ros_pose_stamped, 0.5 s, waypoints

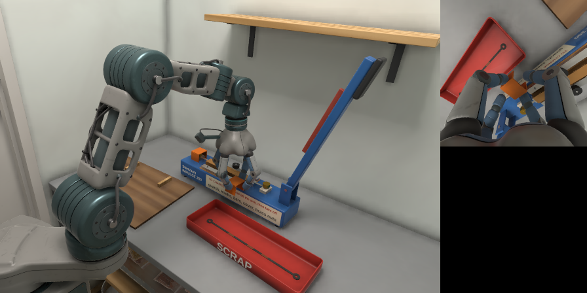R 563 -189 121, -1 -9 -100, 100 -7 0, 38, tips 0 -27 158, 38 0 157, 0 29 159, -38 0 157. Base. Camera -69 -572 587, 74 51 -44, 60 -80 6
pose: {position: {x: 0.5634, y: -0.1894, z: 0.1208}, orientation: {x: 0.731, y: 0.680, z: -0.035, w: 0.030}}
gripper: {position: 0.0376}
thumb: {thumb_x: 0.0000, thumb_y: -0.0273, thumb_z: 0.1584}
index: {index_x: 0.0382, index_y: 0.0000, index_z: 0.1570}
middle: {middle_x: 0.0000, middle_y: 0.0292, middle_z: 0.1593}
ring: {ring_x: -0.0376, ring_y: 0.0000, ring_z: 0.1570}
base: {forward: 0.0000, left: 0.0000, turn_left: 0.000}

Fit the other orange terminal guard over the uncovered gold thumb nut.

pose: {position: {x: 0.6494, y: -0.2456, z: 0.1349}, orientation: {x: 0.728, y: 0.683, z: -0.034, w: 0.036}}
gripper: {position: 0.0226}
thumb: {thumb_x: 0.0000, thumb_y: -0.0130, thumb_z: 0.1526}
index: {index_x: 0.0385, index_y: 0.0000, index_z: 0.1570}
middle: {middle_x: 0.0000, middle_y: 0.0090, middle_z: 0.1507}
ring: {ring_x: -0.0383, ring_y: 0.0000, ring_z: 0.1568}
